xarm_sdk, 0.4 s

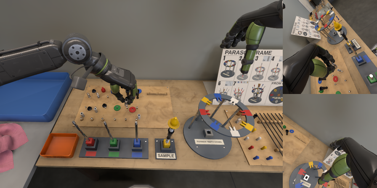R 423 -253 412, 0 0 -100, 100 0 0, 96, tips 15 -12 123, 21 106 124, 4 106 125, -13 107 122, -28 104 102. L 404 55 243, 0 0 -100, -5 100 0, 2, tips 15 -38 124, 24 -59 126, 6 -52 124, -10 -43 56, -22 -42 51. Base. Head 0 49. Camera 101 -1 620, 66 0 -75, 0 -100 0
right.set_servo_cartesian([422.7, -252.9, 411.7, -179.8, -0.1, 89.9])
right.set_gripper_position(850)
right.move_thumb(14.9, -12.0, 123.1)
right.move_index(21.1, 105.7, 124.2)
right.move_middle(3.9, 106.3, 125.3)
right.move_ring(-12.6, 106.7, 121.6)
right.move_little(-28.2, 104.4, 102.2)
left.set_servo_cartesian([404.1, 55.1, 242.8, 179.8, 0.2, -177.1])
left.set_gripper_position(21)
left.move_thumb(14.6, -38.0, 124.2)
left.move_index(24.1, -58.8, 126.0)
left.move_middle(6.1, -51.9, 123.8)
left.move_ring(-10.1, -42.6, 55.9)
left.move_little(-21.7, -41.9, 51.2)
base.move(0.0, 0.0, 0.0)
head.move(-0.1, 48.7)

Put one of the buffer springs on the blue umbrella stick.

right.set_servo_cartesian([422.6, -253.3, 411.7, -179.9, 0.0, 89.9])
left.set_servo_cartesian([340.8, 12.8, 270.7, 180.1, 0.0, -180.7])
left.set_gripper_position(0)
left.move_thumb(17.3, -48.0, 121.0)
left.move_index(22.0, -49.5, 122.9)
left.move_middle(6.0, -51.3, 123.8)
left.move_ring(-10.2, -42.8, 55.5)
left.move_little(-21.2, -41.7, 51.5)
